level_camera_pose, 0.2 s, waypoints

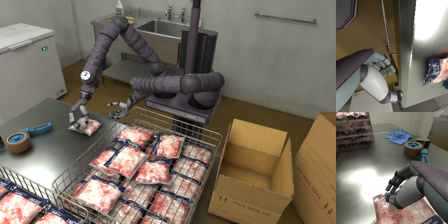R -404 803 950, 31 81 -50, -86 2 -50, 2, tips 15 33 139, 21 51 141, 4 51 140, -13 52 136, -27 55 120. L -306 828 1141, -99 9 -10, -9 -100 -1, 52, tips 15 -9 139, 21 -76 140, 4 -76 140, -12 -76 136, -28 -79 121. Camera 846, 3 58 81, 100 -5 0
R399701488531581450414502450002t500500500i500500500m500500500r500500500l500500500 L423707535401509490491400499052t500500500i500500500m500500500r500500500l500500500

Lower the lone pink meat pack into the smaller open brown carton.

R409701508534581451414506450002m500500499r500501500 L420707535401509492491400499052t500499500
